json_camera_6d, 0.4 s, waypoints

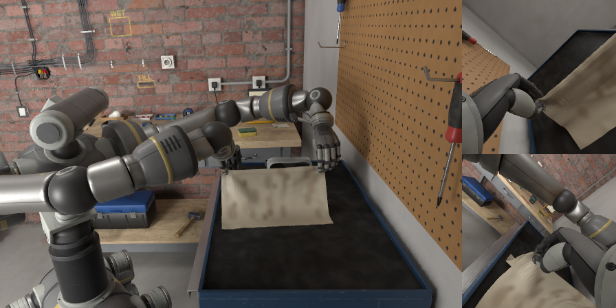R -13 49 936, 16 80 57, 5 -59 81, 0, tips 14 39 101, 17 49 105, 4 47 104, -10 43 102, -23 45 92. L 250 37 928, 7 97 24, 7 -25 97, 0, tips 14 -38 101, 18 -49 105, 3 -46 104, -11 -42 102, -23 -44 92. Camera 508, -5 -93 -36
{"right": {"position": [-0.013, 0.049, 0.936], "rotation": [-0.987, 0.099, 0.130, 0.047, -0.586, 0.809], "gripper": 0.000, "thumb": [0.014, 0.039, 0.101], "index": [0.017, 0.049, 0.105], "middle": [0.004, 0.047, 0.104], "ring": [-0.010, 0.043, 0.102], "little": [-0.023, 0.045, 0.092]}, "left": {"position": [0.250, 0.037, 0.928], "rotation": [-0.996, 0.048, 0.080, 0.066, -0.246, 0.967], "gripper": 0.000, "thumb": [0.014, -0.038, 0.101], "index": [0.018, -0.049, 0.105], "middle": [0.003, -0.046, 0.104], "ring": [-0.011, -0.042, 0.102], "little": [-0.023, -0.044, 0.092]}}

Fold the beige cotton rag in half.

{"right": {"position": [-0.018, -0.012, 0.944], "rotation": [-0.980, 0.073, 0.184, 0.090, -0.666, 0.741], "gripper": 0.000, "thumb": [0.015, 0.051, 0.095], "index": [0.017, 0.037, 0.101], "middle": [0.004, 0.043, 0.102], "ring": [-0.010, 0.044, 0.102], "little": [-0.023, 0.045, 0.092]}, "left": {"position": [0.246, -0.020, 0.925], "rotation": [-0.996, 0.052, 0.072, 0.061, -0.200, 0.978], "gripper": 0.001, "thumb": [0.015, -0.051, 0.095], "index": [0.017, -0.037, 0.100], "middle": [0.003, -0.044, 0.103], "ring": [-0.011, -0.042, 0.102], "little": [-0.023, -0.045, 0.092]}}
